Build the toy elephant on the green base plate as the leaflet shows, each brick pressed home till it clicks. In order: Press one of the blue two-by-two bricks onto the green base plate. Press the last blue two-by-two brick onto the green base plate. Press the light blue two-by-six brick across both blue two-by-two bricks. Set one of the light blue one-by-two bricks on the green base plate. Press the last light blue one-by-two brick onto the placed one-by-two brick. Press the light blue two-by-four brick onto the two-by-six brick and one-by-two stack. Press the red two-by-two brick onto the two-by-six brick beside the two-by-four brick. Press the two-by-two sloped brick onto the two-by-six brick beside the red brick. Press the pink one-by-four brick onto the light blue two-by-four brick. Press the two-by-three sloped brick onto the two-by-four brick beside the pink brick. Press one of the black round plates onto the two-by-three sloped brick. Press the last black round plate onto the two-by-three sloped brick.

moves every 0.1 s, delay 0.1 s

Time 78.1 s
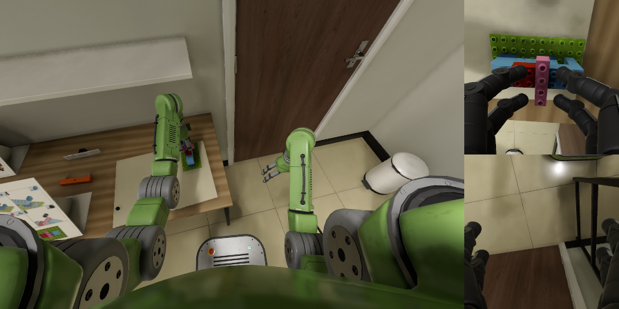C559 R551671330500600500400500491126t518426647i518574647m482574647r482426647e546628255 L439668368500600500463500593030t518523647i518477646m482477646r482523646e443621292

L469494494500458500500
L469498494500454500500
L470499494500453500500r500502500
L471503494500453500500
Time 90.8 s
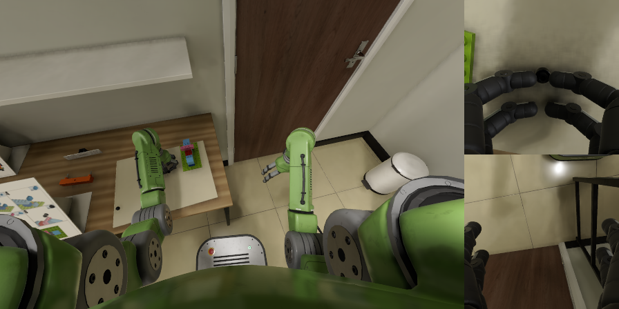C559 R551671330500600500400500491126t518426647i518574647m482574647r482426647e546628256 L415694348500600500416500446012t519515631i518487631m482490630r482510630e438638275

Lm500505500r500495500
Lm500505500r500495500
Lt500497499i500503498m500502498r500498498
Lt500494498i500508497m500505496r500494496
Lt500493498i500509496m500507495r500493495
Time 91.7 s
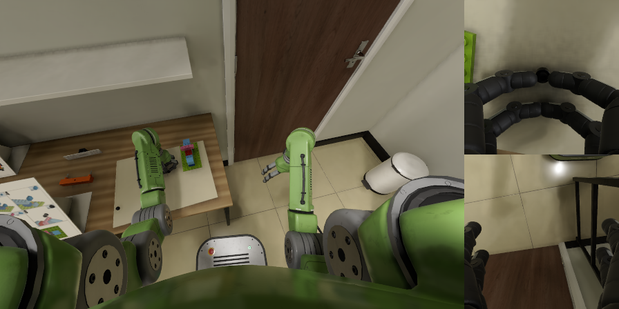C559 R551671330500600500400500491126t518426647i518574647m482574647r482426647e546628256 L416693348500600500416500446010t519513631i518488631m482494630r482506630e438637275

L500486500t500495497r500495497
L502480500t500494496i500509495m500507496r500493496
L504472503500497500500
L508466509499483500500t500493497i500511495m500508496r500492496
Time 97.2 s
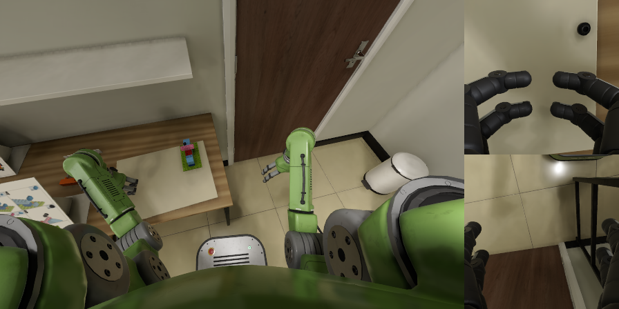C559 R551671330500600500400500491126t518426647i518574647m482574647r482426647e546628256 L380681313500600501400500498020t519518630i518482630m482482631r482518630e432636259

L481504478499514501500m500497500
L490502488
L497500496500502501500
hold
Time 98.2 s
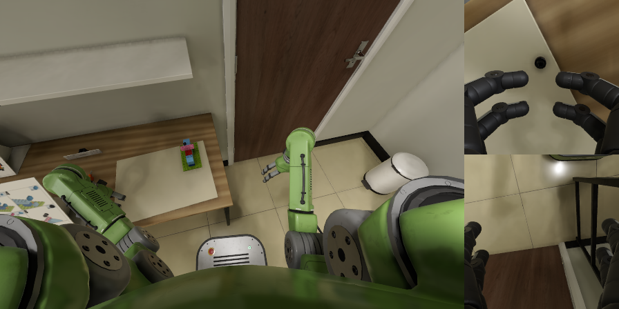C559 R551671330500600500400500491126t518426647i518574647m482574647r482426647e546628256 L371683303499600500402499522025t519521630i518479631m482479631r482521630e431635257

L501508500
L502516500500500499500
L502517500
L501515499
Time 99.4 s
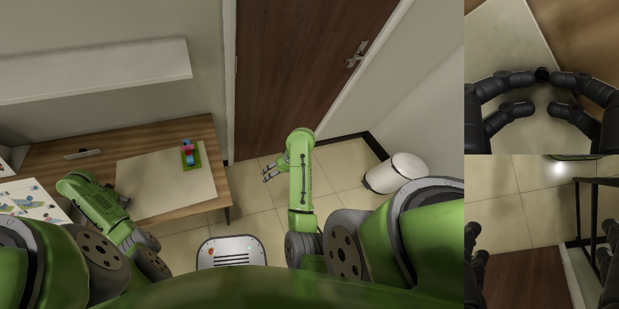C559 R551671330500600500400500491126t518426647i518574647m482574647r482426647e546628256 L371694304500600500402500522011t519514630i518487631m482486631r482513630e431638256

Lt500501500i500500499m500505500r500495500
Li500500499m500505500r500495500
Lm500505500r500495500
Lt500498500i500502500m500502499r500499499
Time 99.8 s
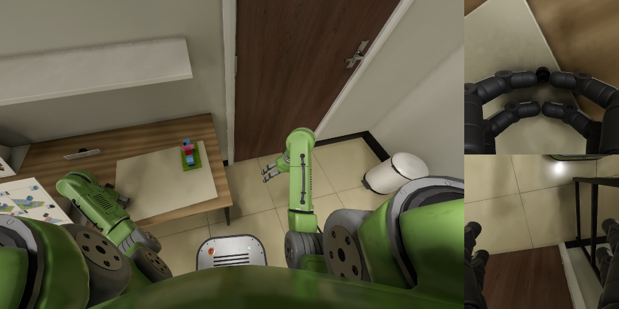C559 R551671330500600500400500491126t518426647i518574647m482574647r482426647e546628256 L371694304500600500402500522011t519515630i518487630m482493631r482507631e431638256

Lt500495499i500506498m500504497r500496497
hold
Lt500496498i500507497m500504497r500496498
L501496499r500496498
L501492499m500504498
L500488499t500495497i500508496m500505497r500495497
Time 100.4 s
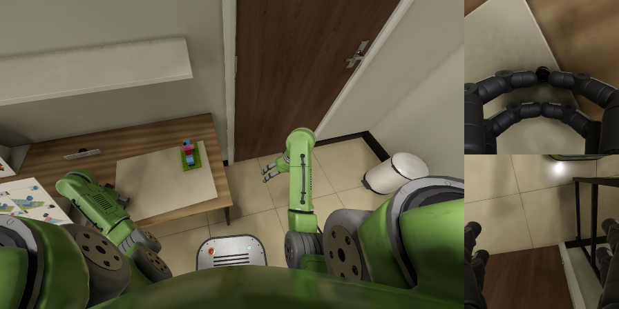C559 R551671330500600500400500491126t518426647i518574647m482574647r482426647e546628256 L371693304500600500402500522010t519513631i518488631m482494630r482506630e431638256

L500485499
L500477499t500494497i500510495m500507497r500494497
L501467500t500493496i500511494m500507496r500493496
L505456503499504500500
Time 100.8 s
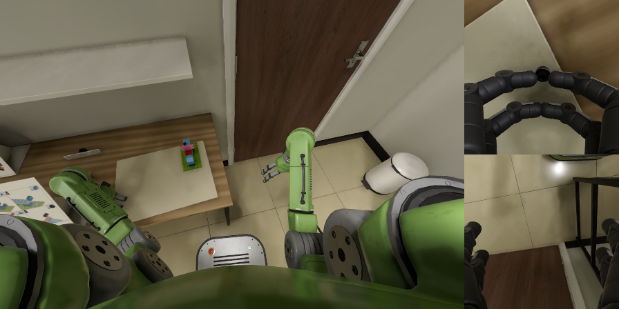C559 R551671330500600500400500491126t518426647i518574647m482574647r482426647e546628256 L371687304500600500402500522010t519513631i518488631m482494629r482506629e431636256

L511452509499508500500
L525465522500512500500
Re500501500 L538482534500515499500e509487508
Re500502500 L545494540500517499500e510491510
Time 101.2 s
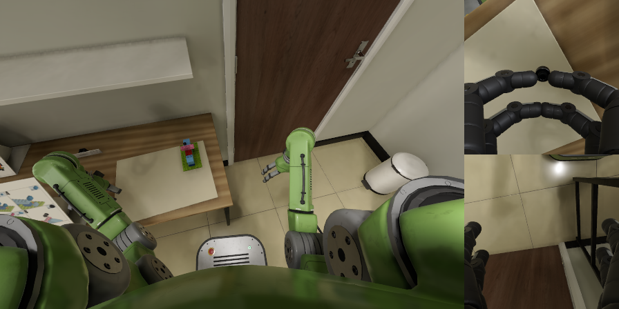C559 R551671330500600500400500491126t518426647i518574647m482574647r482426647e546628256 L376670308499600500405499531010t519513631i518488631m482494630r482506629e431630259

L546498542500518500500
L547500542500519500500
L546499541501519499500
L546499541501520499500
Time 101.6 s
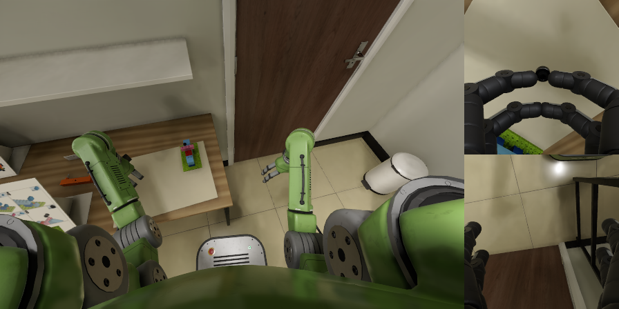C559 R551672330500600500400500491126t518426647i518574647m482574647r482426647e546630256 L395669326499600499416500555009t519513631i518488631m482494630r482506629e435628264

L546498541501520499500
L546498541501520499500
L546499541501520499500
L546499541501519500500
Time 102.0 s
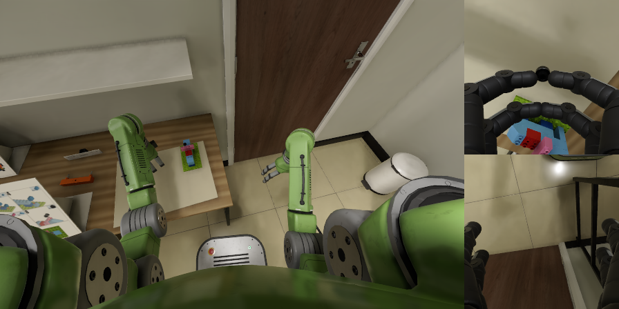C559 R551672330500600500400500491126t518426647i518574647m482574647r482426647e546630256 L417669346500600499439500579009t519513631i518488631m482494630r482506629e438626277

L546499541501518500500
L545498541501517499500
L544498540501516499500
L539499535501513500500
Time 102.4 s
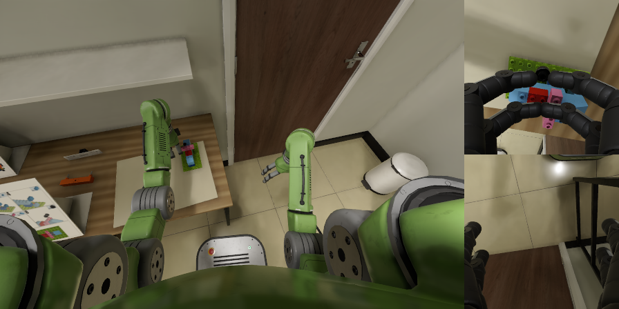C559 R551672330500600500400500491126t518426647i518574647m482574647r482426647e546630256 L436668364500600499461501592009t519513631i518488631m482494630r482506629e444621291

L532501529501509500500
L520505518501505499500
L509509508
L503507502
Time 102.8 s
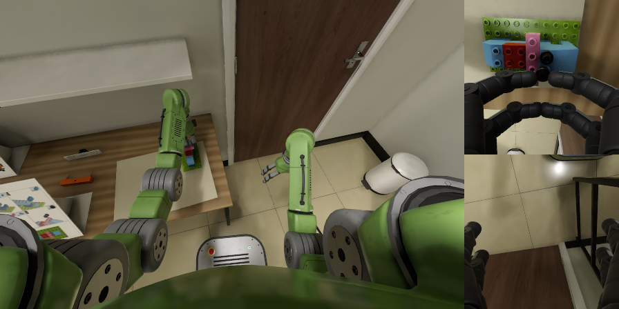C559 R551672330500600500400500491126t518426647i518574647m482574647r482426647e546630255 L447670374500600499472501596009t519513631i518488631m482494630r482506629e447618298

L500502500
hold
hold
hold
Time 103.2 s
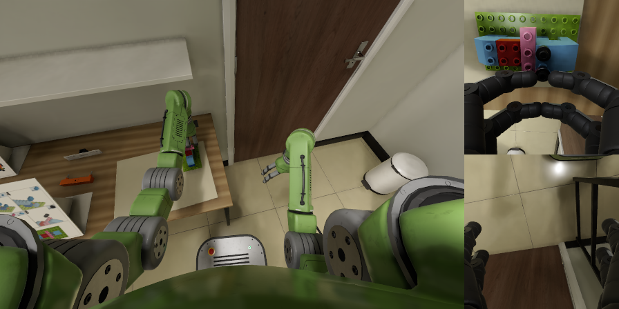C559 R551672330500600500400500491126t518426647i518574647m482574647r482426647e546630256 L448671375500600500472500596009t519513631i518488631m482494630r482506629e447618298

hold
L499499499
hold
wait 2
L498501498
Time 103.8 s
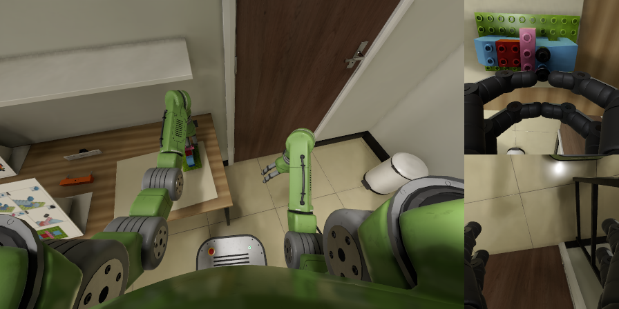C559 R551672330500600500400500491126t518426647i518574647m482574647r482426647e546630256 L447671375500600500472500596009t519513631i518488631m482494630r482506629e447618298

L497502498
L498503498
hold
L500502499
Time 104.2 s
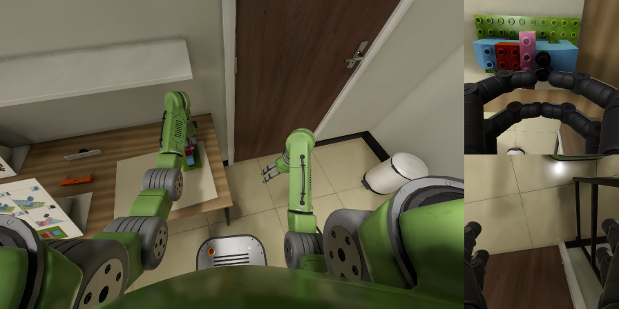C559 R551672330500600500400500491126t518426647i518574647m482574647r482426647e546630256 L447672374500600500472500596009t519513631i518488631m482494630r482506629e447619298

L500504499
L500504498
L499505498
L499507498
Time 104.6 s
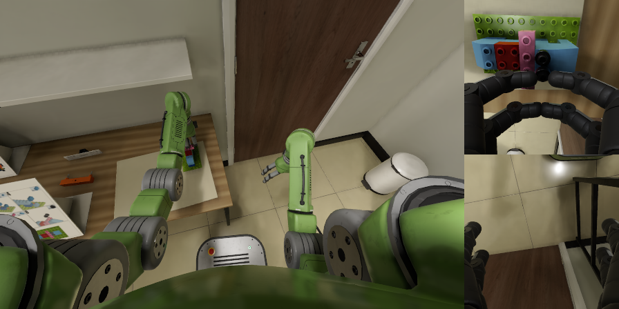C559 R551672330500600500400500491126t518426647i518574647m482574647r482426647e546630256 L447673375500600500472500596010t519513631i518488631m482494630r482506629e447619298

L499509498
L499510498
L499511497
hold
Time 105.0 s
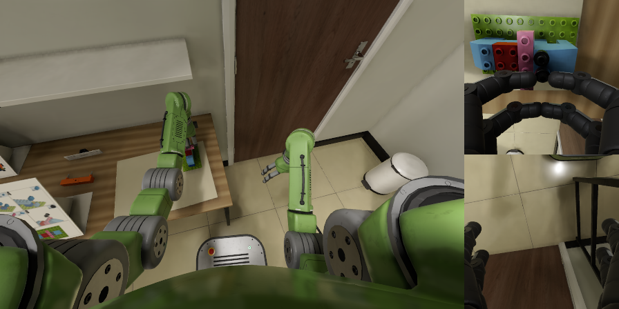C559 R551672330500600500400500491126t518426647i518574647m482574647r482426647e545630257 L446673376499600501472499596010t519513630i518487629m482494630r482506629e447619299

hold
L500503497
L500497497
hold
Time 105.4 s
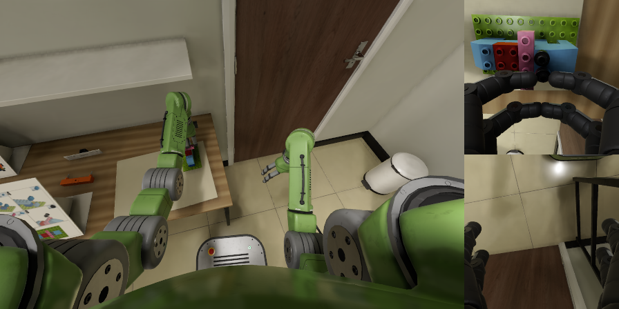C559 R551672330500600500400500491126t518426647i518574647m482574647r482426647e546630256 L447673375499600500472500596010t519514630i518488630m482494630r482506629e447619299

hold
L500500498
L500502498
L500504499
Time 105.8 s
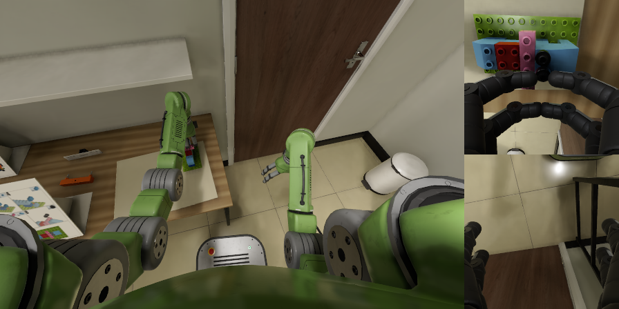C559 R551671330500600500400500491126t518426647i518574647m482574647r482426647e546630256 L447673375500600500472500596010t519514631i518488631m482494630r482506629e447619298

L499505499
L499507499
L500510499
L500511498
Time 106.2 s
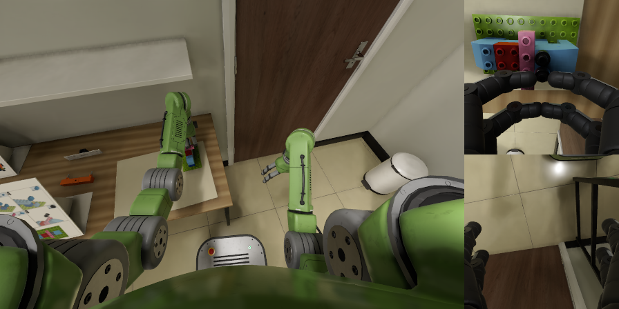C559 R551672330500600500400500491126t518426647i518574647m482574647r482426647e546630256 L446673375500600500472500596010t519513630i518487630m482494630r482506629e447619299

L500513498
hold
hold
L500506497
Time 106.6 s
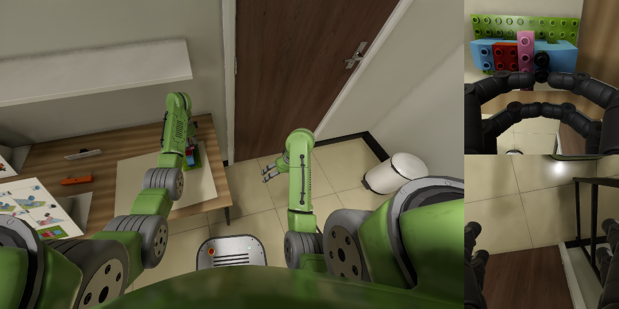C559 R551672331500600500400500491126t518426647i518574647m482574647r482426647e546630257 L446673376499600501472499596011t519513629i518486629m482494630r482506629e447619300

L500501497
L500500498
hold
hold
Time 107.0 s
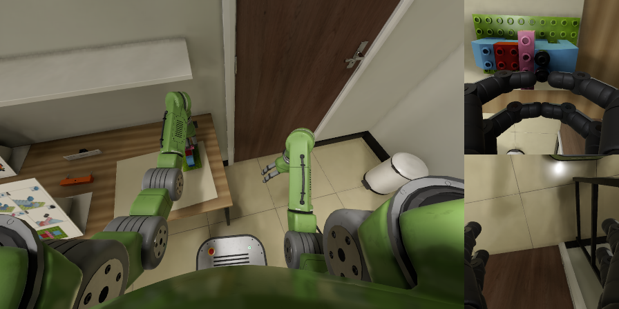C559 R551672330500600500400500491126t518426647i518574647m482574647r482426647e546630256 L447673375500600500472500596010t519513630i518487630m482494630r482506629e447619298

L499503498
L499507498
L500510498
L500513498
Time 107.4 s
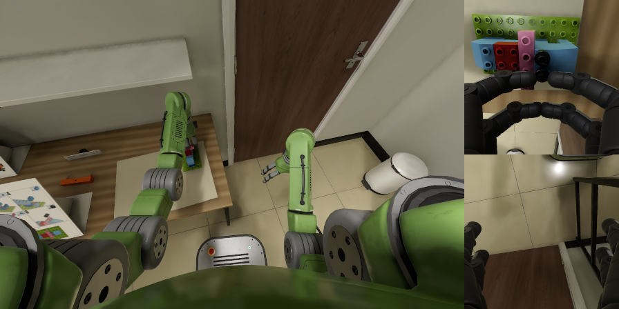C559 R551672330500600500400500491126t518426647i518574647m482574647r482426647e545630256 L447673375500600500472500596010t519513630i518487630m482494630r482506629e447619299

L500515498
hold
hold
L500507497
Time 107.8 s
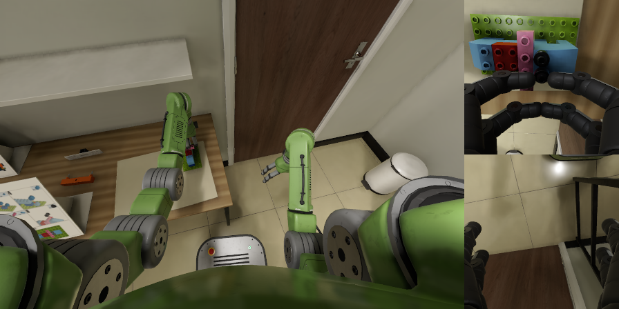C559 R551672331500600500400500491126t518426647i518574647m482574647r482426647e546630257 L447674376499600501472499596011t519513628i518486628m482494630r482506629e447619300

L500502497
L499500498
hold
hold
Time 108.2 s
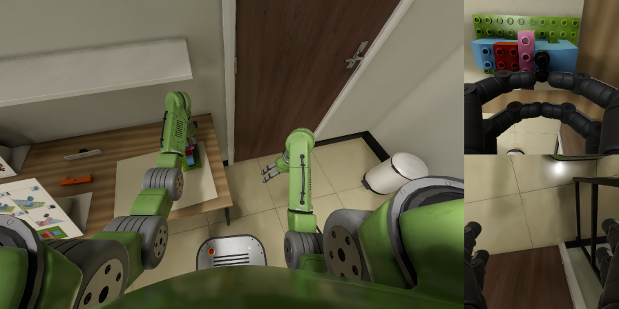C559 R551672330500600500400500491126t518426647i518574647m482574647r482426647e546630256 L447673375500600500472500596010t519513630i518487630m482494630r482506629e447619298

L500503498
L500507498
L500511498
L500514498
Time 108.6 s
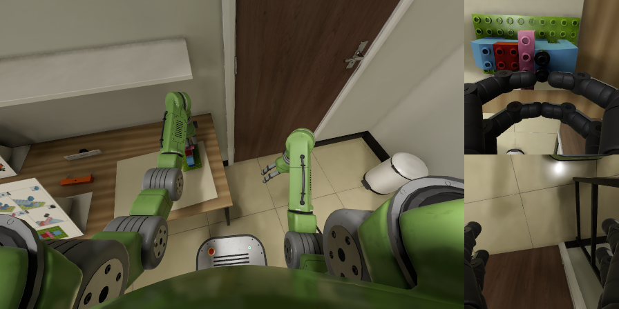C559 R551671330500600500400500491126t518426647i518574647m482574647r482426647e546630256 L447673376499600501472499596010t519513629i518487629m482494630r482506629e447619299

L500516498
L500516498
hold
L500515497
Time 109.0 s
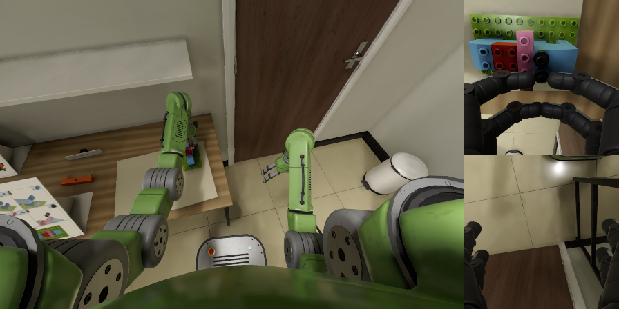C559 R551672331500600500400500491126t518426647i518574647m482574647r482426647e545630257 L446674377499600501472499596011t519513628i518486628m482494630r482506629e447619300

hold
L500514497
L500509497
L500503497
L500500497
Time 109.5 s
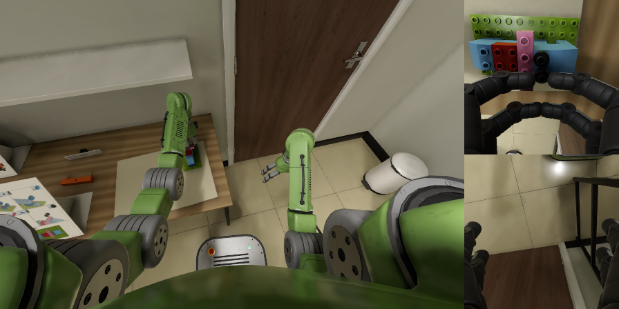C559 R551672331500600500400500491126t518426647i518574647m482574647r482426647e546630257 L447673376499600501472499596011t519513629i518486628m482494630r482506629e447619300

L500498498
L500497498
L500496498
hold
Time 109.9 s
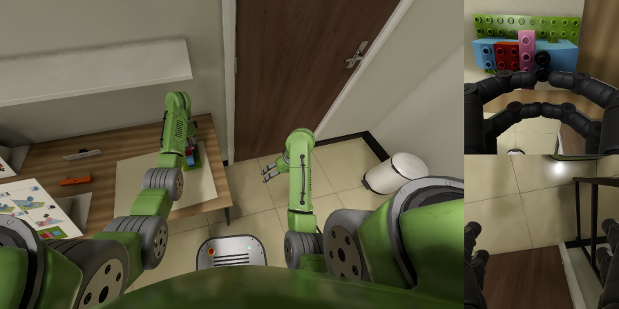C559 R551672330500600500400500491126t518426647i518574647m482574647r482426647e546630255 L447673374500600499472500596010t519513631i518488631m482494630r482506629e447619298

L501498499
hold
hold
hold
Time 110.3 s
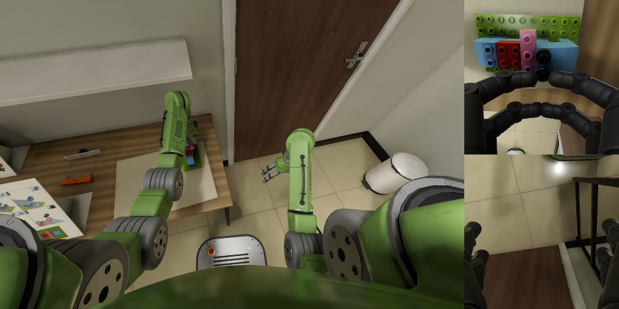C559 R551671330500600500400500491126t518426647i518574647m482574647r482426647e546630256 L447672374500600500472500596010t519513631i518488631m482494630r482506629e447619298

L500501499
L500502499
L500502499
L500502499
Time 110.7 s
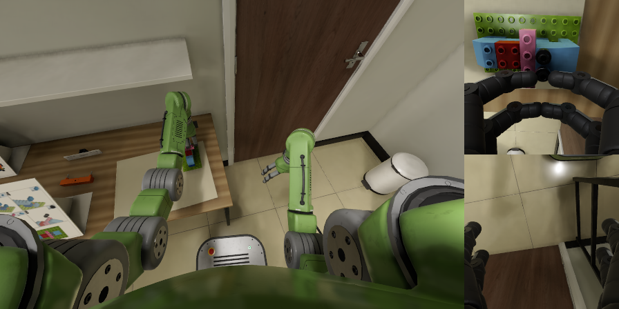C559 R551671330500600500400500491126t518426647i518574647m482574647r482426647e546630256 L447673374500600500472500596010t519513631i518488631m482494630r482506629e447619298

L499503499
L499504499
L499506499
L499508499
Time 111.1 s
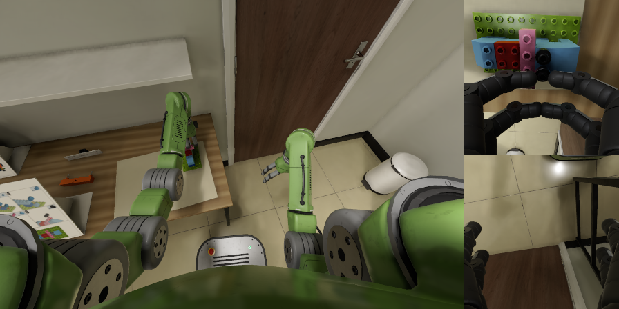C559 R551672330500600500400500491126t518426647i518574647m482574647r482426647e546630256 L447673375500600500472500596010t519513631i518488631m482494630r482506629e447619298

L500507499
L500507499
hold
L500507498
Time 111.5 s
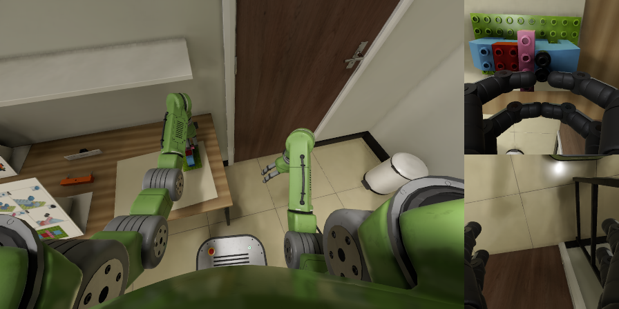C559 R551672330500600500400500491126t518426647i518574647m482574647r482426647e546630257 L447674376500600500472500596010t519513630i518487630m482494630r482506629e447619299

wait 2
L500504498t500495498i500509496m500505497r500494497
L500501498t500498499i500503499m500502499r500498499
L500500498t500501500i500499500m500499500r500501500
Lt500502500m500499500
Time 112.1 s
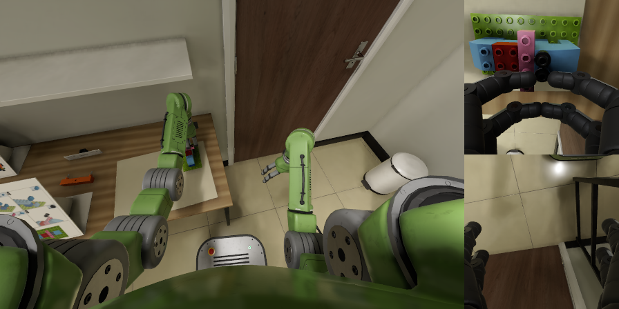C559 R551672330500600500400500491126t518426647i518574647m482574647r482426647e546630256 L447674375500600500472500596010t519513630i518487630m482494630r482506629e447619298

L500499498t500503500i500498500m500498500r500502500
L500496498t500503500i500497501m500498500r500502500
L500490499t500505500i500493501m500493500r500507500
L502484497t500502500i500496500m500491500r500509500
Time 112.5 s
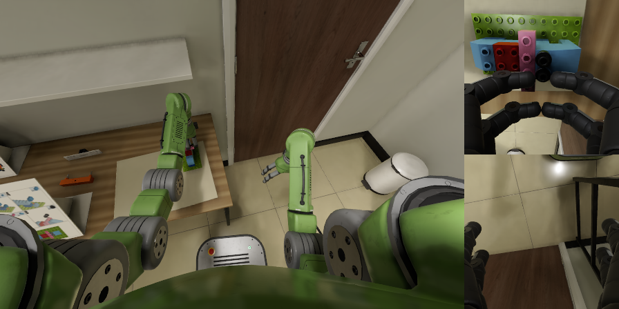C559 R551671330500600500400500491126t518426647i518574647m482574647r482426647e546630255 L447674374500600500472500596014t519516630i518485630m482492630r482508630e447619298

L506481488i500499501r500508501
L512480477t500500501m500495501
L519476465t499506501i500495501m500492501r500508501
L524473457t499511501i500489500m500488501r500512501
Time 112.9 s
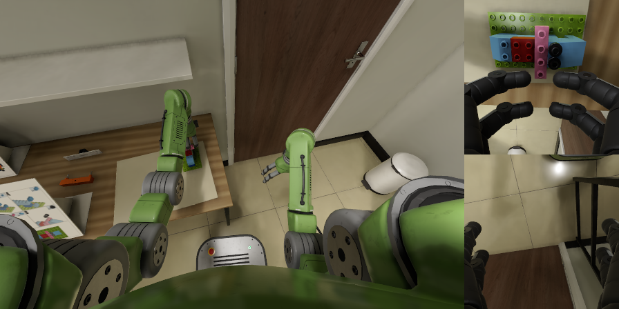C559 R551672330500600500400500491126t518426647i518574647m482574647r482426647e546630255 L450666370500600500472500596020t519518630i518482631m482483630r482517630e448619294

L526474455t500514503i500484503m500484504r500516504
L524476458t500514508i500485508m500485508r500515508
L518482467i500490507
L512488477
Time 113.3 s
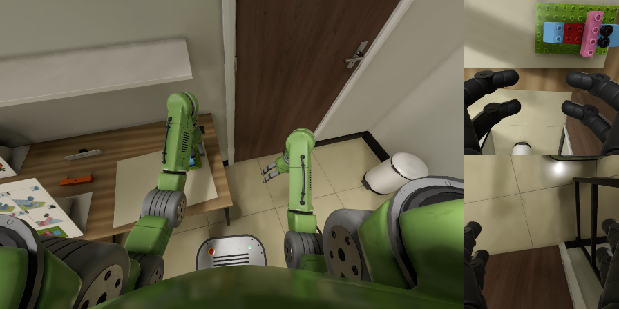C559 R551672330500600500400500491126t518426647i518574647m482574647r482426647e546630256 L460656353500600501472499596051t518534635i518467635m482467635r482533635e451619280

L506494488
hold
hold
L500499499
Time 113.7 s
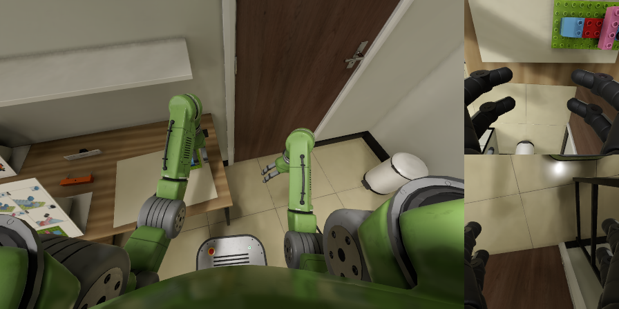C559 R551672330500600500400500491126t518426647i518574647m482574647r482426647e546630256 L463652347500600500472500596060t518538639i518462639m482462639r482538639e452617275

hold
hold
hold
L500500499
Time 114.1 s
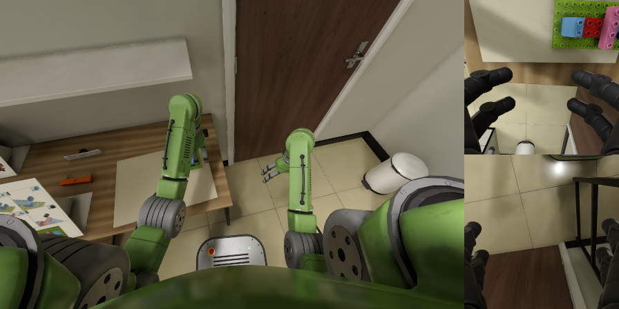C559 R551672330500600500400500491126t518426647i518574647m482574647r482426647e546630256 L463652347500600500472500596060t518538639i518462639m482462639r482538639e452617275

hold
hold
hold
hold
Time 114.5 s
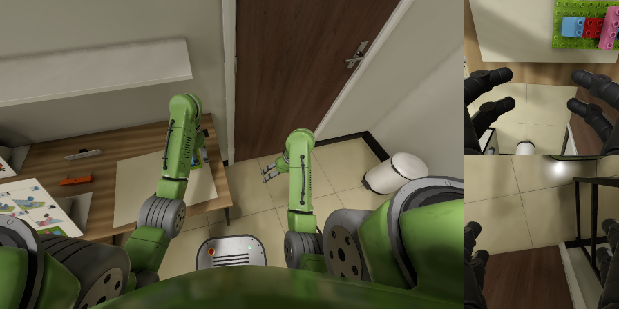C559 R551672330500600500400500491126t518426647i518574647m482574647r482426647e546630256 L463652347500600500472500596060t518538639i518462639m482462639r482538639e452617275

hold
hold
hold
hold
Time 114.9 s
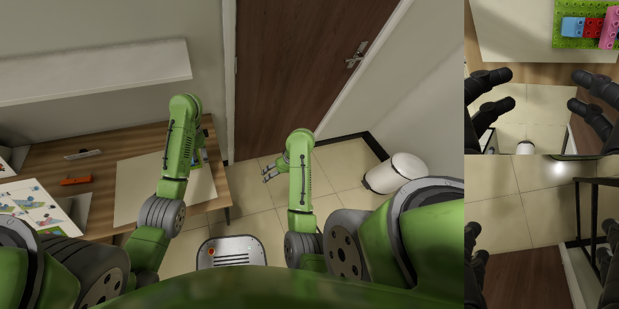C559 R551672330500600500400500491126t518426647i518574647m482574647r482426647e546630256 L463652347500600500472500596060t518538639i518462639m482462639r482538639e452617275

done
